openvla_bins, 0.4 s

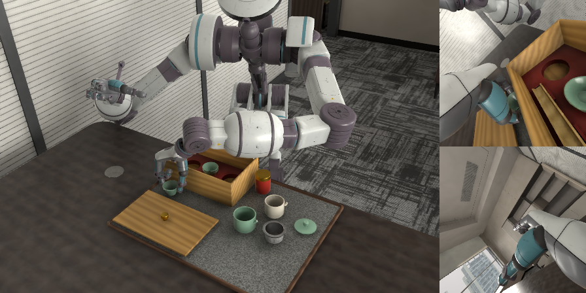R -294 -161 1364, 71 23 -66, -69 3 -73, 119, tips 21 -14 152, 30 130 154, 6 130 155. L -164 123 1511, -5 89 45, 83 29 -47, 33, tips 21 -20 153, 21 -93 155, 9 -54 92. Camera 1760, -4 -83 -55

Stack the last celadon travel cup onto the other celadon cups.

128 128 128 128 128 128 255 128 128 128 128 128 128 128 128 128 128 124 125 128 128 128 37 129 125 127 129 130 127 129 128 124
